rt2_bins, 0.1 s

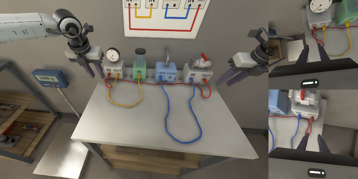R 521 -424 118, 30 -3 -95, -9 -100 0, 40. L 579 187 117, 29 -3 -96, -10 -100 0, 40. Base. Head 0 46. Camera 150 0 453, 70 0 -72, 0 -100 0

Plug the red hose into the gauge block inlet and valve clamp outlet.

0 119 126 133 128 128 128 175 120 131 133 128 128 128 174 128 128 128 128 128
